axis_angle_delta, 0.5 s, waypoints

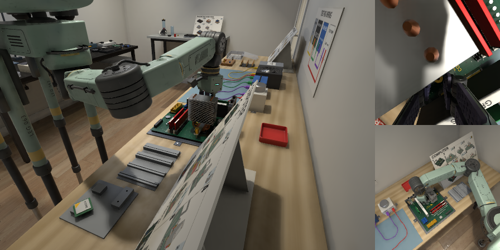R 639 187 59, 0 -5 -100, -80 60 -3, 19. Base. Camera 823 -479 410, -32 80 -51, 93 37 1

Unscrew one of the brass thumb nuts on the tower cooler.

position: -0.1 0.0 0.0; rotation: 0.01 -0.05 -1.00 60.9
base: 0.0 0.0 0.0
